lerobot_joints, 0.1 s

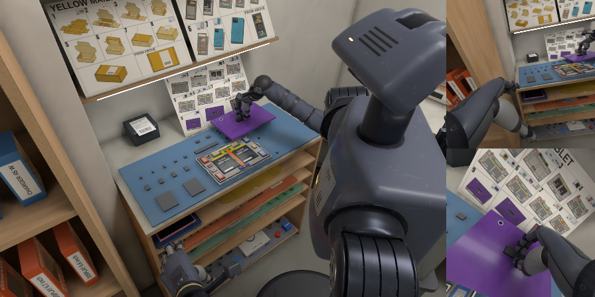R joints -10 41 34 105 28 -81 25, 408 -597 66, 0 0 -100, 74 -67 0, 13, tips 15 32 124, 24 60 126, 6 60 125, -10 43 56, -22 42 51. L joints -4 33 5 134 71 -71 5, 391 145 145, -4 -56 -83, -84 46 -27, 96, tips 15 12 123, 21 -106 124, 4 -106 125, -13 -107 122, -28 -104 102. Torso joints 688. Camera 219 468 817, 20 -73 -66, -97 -23 -4
{"right_j1.pos": -9.7, "right_j2.pos": 41.2, "right_j3.pos": 34.1, "right_j4.pos": 105.1, "right_j5.pos": 27.9, "right_j6.pos": -80.9, "right_j7.pos": 24.7, "right_grip.pos": 14, "right_thumb_x.pos": 15.0, "right_thumb_y.pos": 31.6, "right_thumb_z.pos": 124.1, "right_index_x.pos": 23.7, "right_index_y.pos": 59.6, "right_index_z.pos": 126.0, "right_middle_x.pos": 6.4, "right_middle_y.pos": 60.2, "right_middle_z.pos": 125.2, "right_ring_x.pos": -9.8, "right_ring_y.pos": 43.2, "right_ring_z.pos": 55.7, "right_little_x.pos": -22.0, "right_little_y.pos": 41.8, "right_little_z.pos": 51.0, "left_j1.pos": -4.4, "left_j2.pos": 32.6, "left_j3.pos": 4.6, "left_j4.pos": 134.0, "left_j5.pos": 71.0, "left_j6.pos": -71.2, "left_j7.pos": 5.3, "left_grip.pos": 100, "left_thumb_x.pos": 15.0, "left_thumb_y.pos": 12.0, "left_thumb_z.pos": 123.1, "left_index_x.pos": 21.1, "left_index_y.pos": -105.7, "left_index_z.pos": 124.2, "left_middle_x.pos": 4.0, "left_middle_y.pos": -106.2, "left_middle_z.pos": 125.3, "left_ring_x.pos": -12.6, "left_ring_y.pos": -106.9, "left_ring_z.pos": 121.5, "left_little_x.pos": -28.2, "left_little_y.pos": -104.4, "left_little_z.pos": 102.2, "t1.pos": 687.5}

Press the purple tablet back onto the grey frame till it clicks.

{"right_j1.pos": -9.4, "right_j2.pos": 41.2, "right_j3.pos": 33.9, "right_j4.pos": 104.9, "right_j5.pos": 27.8, "right_j6.pos": -80.7, "right_j7.pos": 24.8, "right_grip.pos": 0, "right_thumb_x.pos": 16.4, "right_thumb_y.pos": 45.0, "right_thumb_z.pos": 120.1, "right_index_x.pos": 22.0, "right_index_y.pos": 51.4, "right_index_z.pos": 122.7, "right_middle_x.pos": 5.5, "right_middle_y.pos": 54.7, "right_middle_z.pos": 122.1, "right_ring_x.pos": -9.9, "right_ring_y.pos": 43.4, "right_ring_z.pos": 55.6, "right_little_x.pos": -21.7, "right_little_y.pos": 41.8, "right_little_z.pos": 50.9, "left_j1.pos": -4.4, "left_j2.pos": 32.6, "left_j3.pos": 4.6, "left_j4.pos": 134.0, "left_j5.pos": 71.1, "left_j6.pos": -71.2, "left_j7.pos": 5.2, "left_grip.pos": 100, "left_thumb_x.pos": 15.0, "left_thumb_y.pos": 12.0, "left_thumb_z.pos": 123.1, "left_index_x.pos": 21.1, "left_index_y.pos": -105.6, "left_index_z.pos": 124.2, "left_middle_x.pos": 4.0, "left_middle_y.pos": -106.2, "left_middle_z.pos": 125.3, "left_ring_x.pos": -12.6, "left_ring_y.pos": -106.9, "left_ring_z.pos": 121.5, "left_little_x.pos": -28.2, "left_little_y.pos": -104.4, "left_little_z.pos": 102.2, "t1.pos": 687.5}
